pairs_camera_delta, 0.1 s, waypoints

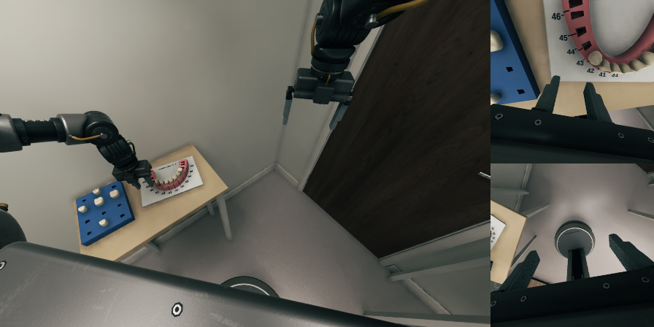R 166 -109 451, 0 64 77, 98 14 -11, 110. L -409 87 704, 0 64 77, 97 -17 15, 39. Base. Camera 700, 0 -64 -77

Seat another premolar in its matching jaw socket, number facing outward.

R: position x=+1 y=+0 z=+0 rotation rx=+0.1 ry=+0.0 rz=+0.0 | L: position x=-65 y=+51 z=-42 rotation rx=+0.1 ry=-7.3 rz=-9.0 | base forward=+0 left=+0 turn_left=+0.0
